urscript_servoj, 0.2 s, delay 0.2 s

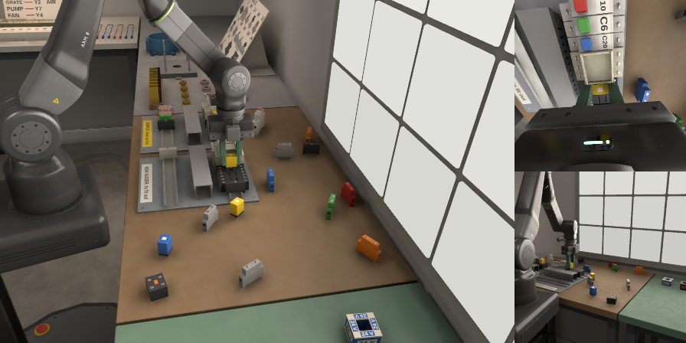R joints -3 39 99 0 42 107, 501 -40 913, 0 0 -100, 97 -24 0, 27. Torso joints 493. Base. Camera 135 -936 1494, 37 76 -54, 90 -43 3
servoj([-0.0580, 0.6845, 1.7249, -0.0056, 0.7324, 1.8738])
rq_move(192)
set_torso([0.493])
set_base([0.000, 0.000, 0.0000])

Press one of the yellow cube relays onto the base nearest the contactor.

servoj([-0.0582, 0.7225, 1.7298, -0.0055, 0.6904, 1.8746])
rq_move(255)
set_base([0.000, 0.000, -0.0001])
